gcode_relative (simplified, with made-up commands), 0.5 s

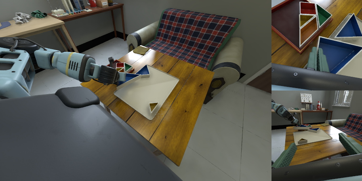R 469 -281 897, 36 93 -7, 91 -33 27, 110. L 494 415 718, 60 35 -72, 51 -86 1, 3. Base. Head 40 52. Camera 217 48 1145, 47 40 -79, 64 -77 0

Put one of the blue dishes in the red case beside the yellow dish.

T2 G91 G1 X14.5 Y45.7 Z-0.6 A-0.3 B0.4 C-20.3 S0.0
